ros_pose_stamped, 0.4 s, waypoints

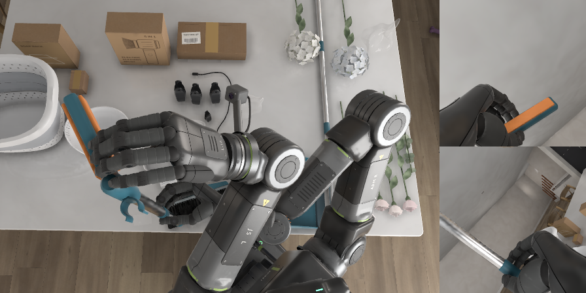R 330 31 1452, 36 93 7, 93 -37 8, 13, tips 16 32 124, 21 60 125, 4 59 125, -13 57 121, -28 57 109. L 368 23 1769, 52 85 -7, -13 0 -99, 21, tips 15 -27 124, 20 -63 125, 4 -62 125, -12 -64 121, -27 -61 109. Camera 202 10 2171, 19 -20 -96, -70 -72 1
right_pose: {position: {x: 0.3297, y: 0.0312, z: 1.4516}, orientation: {x: -0.547, y: -0.409, z: -0.620, w: 0.387}}
right_gripper: {position: 0.0128}
right_thumb: {thumb_x: 0.0160, thumb_y: 0.0317, thumb_z: 0.1239}
right_index: {index_x: 0.0213, index_y: 0.0601, index_z: 0.1253}
right_middle: {middle_x: 0.0040, middle_y: 0.0590, middle_z: 0.1251}
right_ring: {ring_x: -0.0125, ring_y: 0.0574, ring_z: 0.1210}
right_little: {little_x: -0.0277, little_y: 0.0566, little_z: 0.1094}
left_pose: {position: {x: 0.3675, y: 0.0232, z: 1.7689}, orientation: {x: -0.691, y: 0.236, z: -0.150, w: 0.667}}
left_gripper: {position: 0.0209}
left_thumb: {thumb_x: 0.0150, thumb_y: -0.0269, thumb_z: 0.1244}
left_index: {index_x: 0.0202, index_y: -0.0632, index_z: 0.1253}
left_middle: {middle_x: 0.0042, middle_y: -0.0624, middle_z: 0.1254}
left_ring: {ring_x: -0.0123, ring_y: -0.0639, ring_z: 0.1209}
left_little: {little_x: -0.0275, little_y: -0.0611, little_z: 0.1087}

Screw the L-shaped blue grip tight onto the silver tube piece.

right_pose: {position: {x: 0.3296, y: 0.0341, z: 1.4536}, orientation: {x: -0.543, y: -0.410, z: -0.622, w: 0.387}}
right_gripper: {position: 0.0000}
right_thumb: {thumb_x: 0.0180, thumb_y: 0.0637, thumb_z: 0.1099}
right_index: {index_x: 0.0204, index_y: 0.0410, index_z: 0.1173}
right_middle: {middle_x: 0.0050, middle_y: 0.0490, middle_z: 0.1201}
right_ring: {ring_x: -0.0121, ring_y: 0.0538, ring_z: 0.1195}
right_little: {little_x: -0.0278, little_y: 0.0554, little_z: 0.1094}
left_pose: {position: {x: 0.3590, y: 0.0147, z: 1.7689}, orientation: {x: -0.648, y: 0.335, z: -0.250, w: 0.637}}
left_gripper: {position: 0.0052}
left_thumb: {thumb_x: 0.0137, thumb_y: -0.0478, thumb_z: 0.1176}
left_index: {index_x: 0.0210, index_y: -0.0507, index_z: 0.1215}
left_middle: {middle_x: 0.0036, middle_y: -0.0591, middle_z: 0.1243}
left_ring: {ring_x: -0.0122, ring_y: -0.0627, ring_z: 0.1206}
left_little: {little_x: -0.0281, little_y: -0.0597, little_z: 0.1082}
